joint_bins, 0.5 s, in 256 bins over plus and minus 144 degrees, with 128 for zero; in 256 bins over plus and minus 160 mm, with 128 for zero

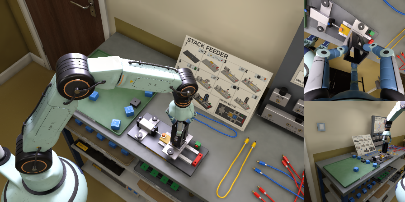R joints 41 24 88 4 64 50, 402 -341 1103, 0 0 -100, -4 -100 0, 45, tips 0 -26 145, 29 16 146, -29 17 147. Torso joints 310. Base. Camera -181 -621 2104, 49 35 -80, 57 -82 -1

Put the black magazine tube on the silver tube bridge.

127 123 136 126 118 130 54 128 128 128 127 129 128 129 129 128 128 128 128 128
